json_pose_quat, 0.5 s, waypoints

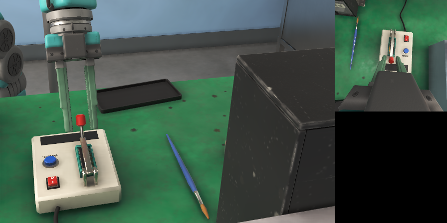R 544 156 856, 50 0 -87, 0 -100 0, 27. Camera 1191 101 1269, -82 25 -52, 26 96 4
{"arm": {"position": [0.544, 0.156, 0.856], "rotation": [0.000, -0.966, 0.001, -0.257], "gripper": 0.027}}

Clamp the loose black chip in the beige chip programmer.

{"arm": {"position": [0.511, 0.156, 0.916], "rotation": [0.000, -0.967, 0.001, -0.256], "gripper": 0.050}}
